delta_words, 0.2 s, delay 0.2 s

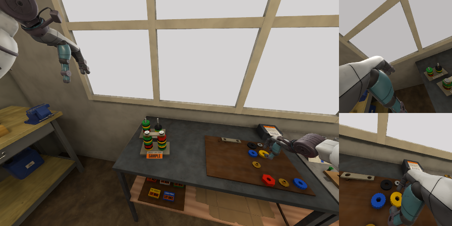R 600 606 531, -26 95 14, 48 0 88, 34, tips 23 21 138, 23 96 140, 9 54 93. L -399 131 540, 0 100 0, 7 0 -100, 119, tips 22 14 152, 30 -130 154, 6 -130 154. Base. Camera 661, 0 52 86, 100 0 0

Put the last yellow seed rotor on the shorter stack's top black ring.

R right 4 down 3 away 2 tipaway 0 close 1t500500500i500500500m500500500 L right 0 B500500500
